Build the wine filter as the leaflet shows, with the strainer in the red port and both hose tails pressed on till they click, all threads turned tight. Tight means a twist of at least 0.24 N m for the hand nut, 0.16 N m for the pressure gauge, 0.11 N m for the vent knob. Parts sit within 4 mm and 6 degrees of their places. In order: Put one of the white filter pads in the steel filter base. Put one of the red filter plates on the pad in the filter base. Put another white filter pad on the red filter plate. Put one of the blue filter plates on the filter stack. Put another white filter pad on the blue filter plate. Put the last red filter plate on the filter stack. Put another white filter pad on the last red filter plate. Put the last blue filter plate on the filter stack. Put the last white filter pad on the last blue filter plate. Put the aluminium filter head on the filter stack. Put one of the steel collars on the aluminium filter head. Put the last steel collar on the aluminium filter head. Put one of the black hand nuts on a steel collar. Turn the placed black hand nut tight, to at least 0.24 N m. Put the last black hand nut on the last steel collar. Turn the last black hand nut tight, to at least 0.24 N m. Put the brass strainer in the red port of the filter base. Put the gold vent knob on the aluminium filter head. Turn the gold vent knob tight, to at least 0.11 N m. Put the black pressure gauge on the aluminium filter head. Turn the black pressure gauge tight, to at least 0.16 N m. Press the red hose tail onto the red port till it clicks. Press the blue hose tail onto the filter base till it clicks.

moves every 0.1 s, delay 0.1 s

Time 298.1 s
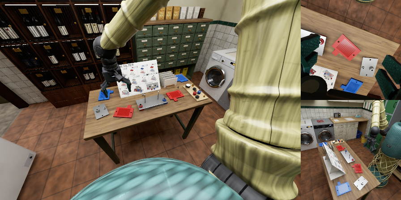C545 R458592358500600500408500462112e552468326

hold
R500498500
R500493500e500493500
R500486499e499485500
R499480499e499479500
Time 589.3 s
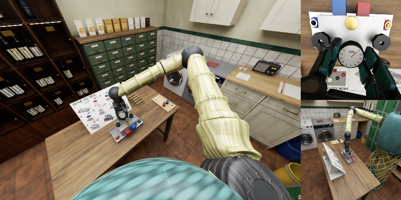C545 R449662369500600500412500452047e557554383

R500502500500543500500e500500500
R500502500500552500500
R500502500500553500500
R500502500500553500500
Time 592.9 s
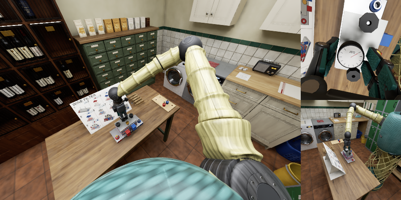C545 R449662368500600499570499428057e551543381

R500500499500449500500
R500500499500449501500e505509502
R500500500500449501500
R500500500500448500500
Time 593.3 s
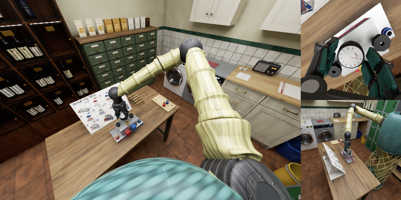C545 R449662369500600499600500496057e553546381

R500500500501448500500
R499500499501449500500
R500500499500449500500e504508502
R500500499500449500500
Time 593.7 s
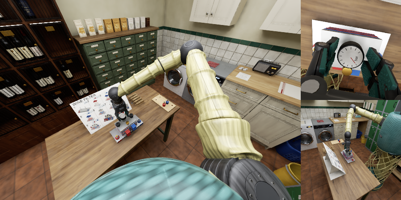C545 R449662369501600500574499567057e554548382

R500500500500449500500
R500500500500449500500
R500500500500449500500
R500500500500449500500
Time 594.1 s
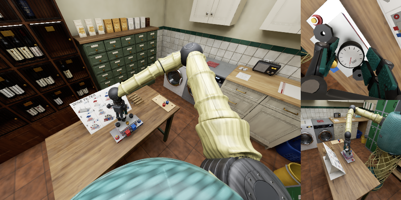C545 R449663368501600500508500600057e555551382

R500500500500449500500
R500500500500449500500e503506501
R499500499500449500500
R499500499500449500500
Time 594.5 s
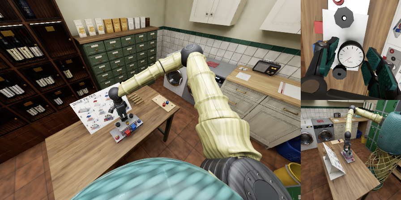C545 R449662369501600500437500577057e556552383

R500499500500448500500
R500500500500449500500
R500500500500449500500e503505501
R500500500500449500500
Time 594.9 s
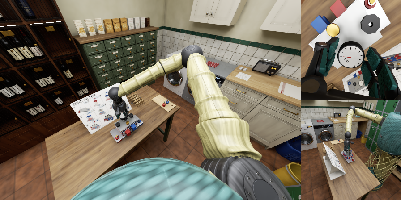C545 R449662369500600500401500512057e556553383

R500500500500449500500
R500500500500460500484
R500500499500480500500
hold
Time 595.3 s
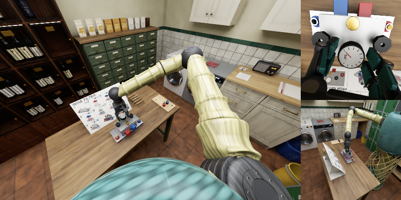C545 R449663369500600500417500445057e557555383

hold
hold
hold
hold
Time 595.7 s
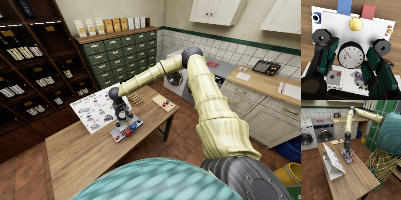C545 R449663368500600500419500441051e557555383

hold
R500500500500512500500
R500500500500532500500e500500500
R500500500500546500490
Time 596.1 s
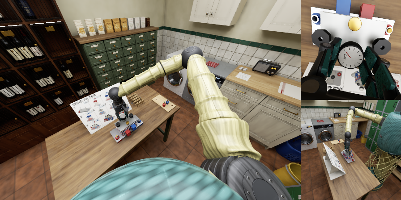C545 R449663368500600500416500446047e557555383

R500500500500551500500
R500500500500551500500e500499500
R500500500500551500500
R500500500500551500500
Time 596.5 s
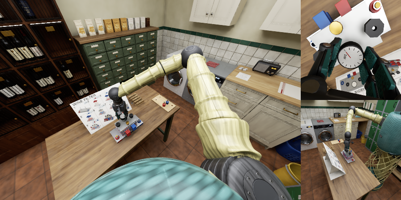C545 R449663368500600500401500515047e556554383

R501500500500551500500
R501500500500552500500
R501500500500552500500e498497499
R501500500500551500500
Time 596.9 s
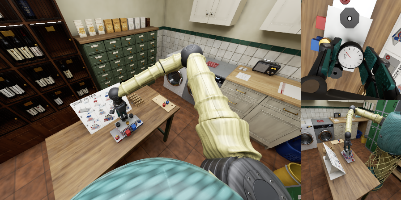C545 R449663369500600500439500579047e556552383

R501500500500551500500
R501500500500551500500e500499500
R501500499499551500500
R501500499499552500500
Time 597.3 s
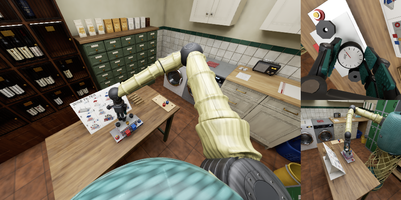C545 R449663369500600501511499599047e555551382

R501500499499551500500
R500500499499551500500
R500500499499551500500
R500500499499551500500e498496499
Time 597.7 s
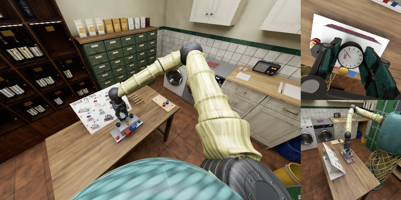C545 R449663369501600501577499564047e554549382

R500500499499551500500
R500500499499552500500e499496499
R500500499500552501500
R500500499500551501500e500497499
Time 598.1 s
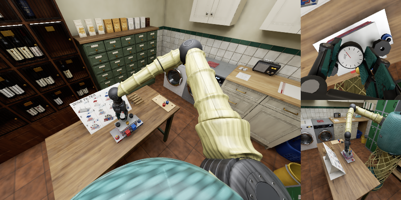C545 R449663369501600500600499493047e552546381

R500500499500551501500
R500500499500551500500
R500500499500545500500
R499500499500526501500
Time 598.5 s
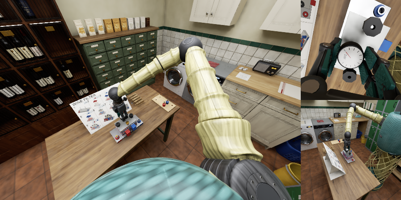C545 R449663369501600500567499426047e551544381

hold
hold
R500500499500500500510
hold
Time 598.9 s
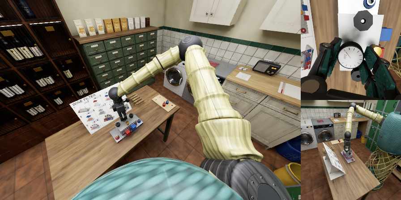C545 R449663368500600500548500412047e550543380

R499499500
hold
R500500501500499501500
R500500500500484500500
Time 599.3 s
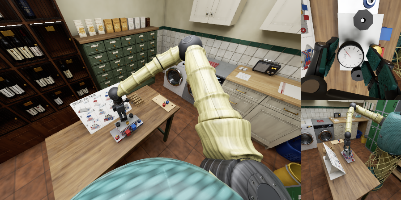C545 R449663368500600500548499412057e550542380

R500500500500464500500
R499500499500452500500e505509503
R500500500500449500500
R500500500500449500500
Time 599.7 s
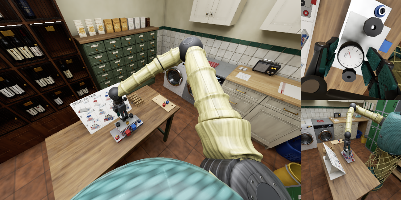C545 R449663369500600500581499441057e552545381

R499500499500449501500
R499499499500449501500
R500499500501449500500
R501500500501449500500e503507501
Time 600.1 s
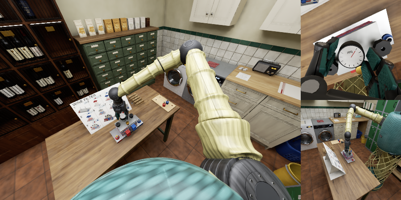C545 R449663368500600499599500514057e553547382

R500501499500449500500
R500501499500449500500
R500499500500448500500
R500499500500448500500
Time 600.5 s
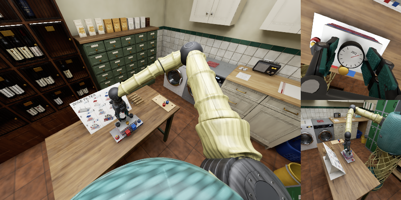C545 R449663368500600500562500578057e554549382

R499499500500449500500
R500500500500449500500e501505501
R500500500500449500500
R500500499500449500500
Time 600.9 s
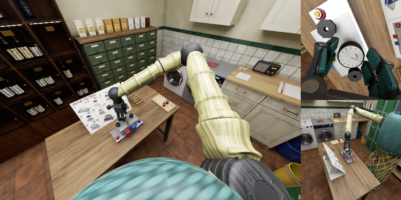C545 R449662368501600500490500600057e555551382

R500500499500449500500e502506501
R500500500500449500500
R500500500500449500500
R500500500500449500500
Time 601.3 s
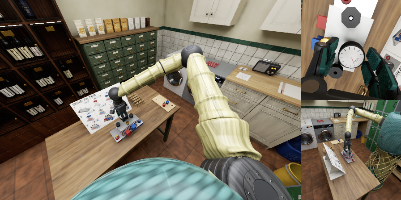C545 R449663368501600500424500565057e556553383

R500500499500449500500
R499500500500449500500
R500500500500449500500e503505501
R500500500500449500500
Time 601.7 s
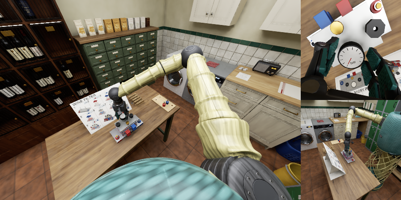C545 R449663368500600500400500494057e556554383

R500500500500458500483
R499500500500478500500
hold
R500500500
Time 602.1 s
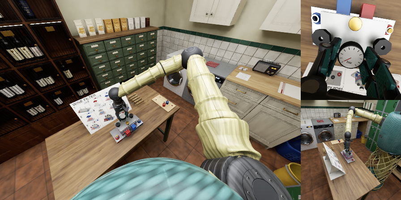C545 R449663368500600500419500441047e557555383

R500500500500510500500
R500500500500530500500
R500500500501545500490e501499500
R500500500500551500500
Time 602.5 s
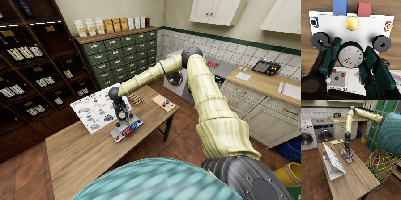C545 R449663368500600500409500458047e557555383

R500500500500551500500
R501500500500551500500
R501500500500551500500
R501500500500552500500e498498499
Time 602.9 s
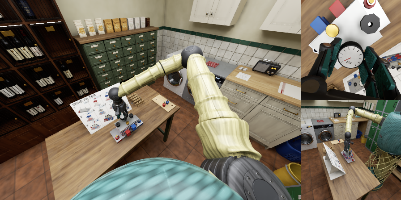C545 R449663368500600500405500532046e556554383

R501500500500552500500
R500500499500551500500
R500500499500551500500e499498500
R500500499500551500500
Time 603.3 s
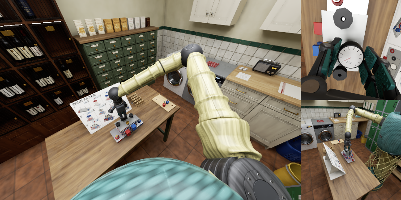C545 R449662368500600500454500589046e555551382

R501500499500551500500
R501500499500551500500
R501500499499551500500
R501500499499552500500e501499500
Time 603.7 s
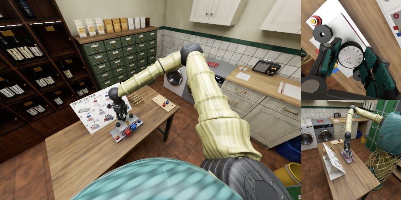C545 R449663368501600500528499596046e554550382

R500500499499551500500
R500500499499551500500
R500500499500551500500
R500500499500552500500e499496499
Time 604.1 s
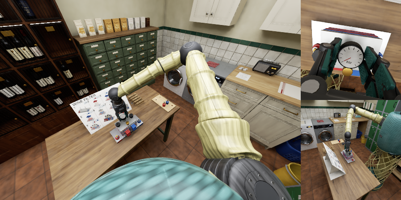C545 R449663368501600500587499550046e553549382

R500500499499551500500
R500500499500551501500
R500500499500551500500
R500500499500552500500e499495499
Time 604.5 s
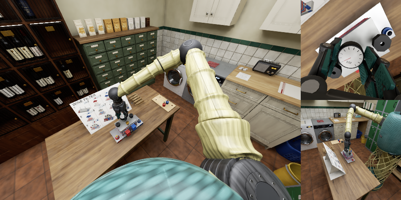C545 R449663368501600500597499476046e552546381

R500500499500551501500
R500500499500547500500
R500500499500528500500
R500500499500510500500
